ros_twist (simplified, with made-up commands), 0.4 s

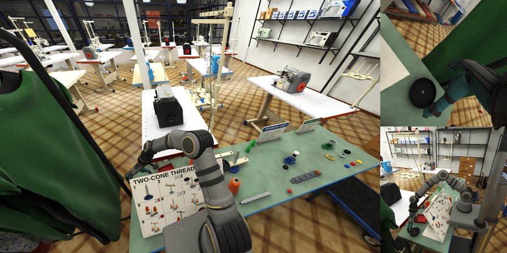R 458 262 94, 0 0 -100, -10 99 0, 81, tips 13 -19 98, 18 98 99, 3 98 101. Base. Camera 19 129 774, 71 -27 -64, -36 -93 0

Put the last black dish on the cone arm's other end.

twist: {linear: {x: -0.002, y: 0.005, z: -0.094}, angular: {x: 0.02, y: -0.01, z: 0.00}}
gripper: {position: 0.081}
thumb: {thumb_x: 0.000, thumb_y: 0.000, thumb_z: 0.000}
index: {index_x: 0.000, index_y: 0.000, index_z: 0.000}
middle: {middle_x: 0.000, middle_y: 0.000, middle_z: 0.000}
cmd_vel: {linear: {x: 0.000, y: 0.000}, angular: {z: 0.000}}
